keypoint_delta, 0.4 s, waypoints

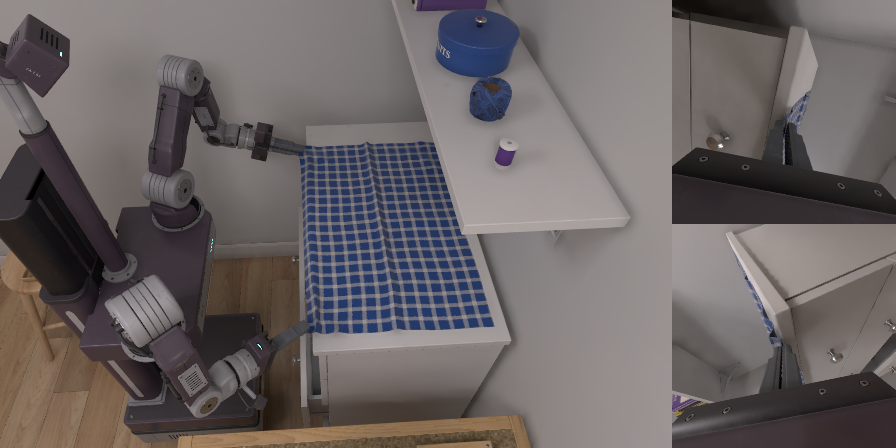R -78 974 512, 72 22 66, -27 96 -2, 1. L -112 974 1123, 96 27 -1, 27 -96 2, 6. Camera 1842, 0 76 65, 100 0 0

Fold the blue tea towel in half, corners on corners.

R492498498496504502498496502 L500500500499505500502493500
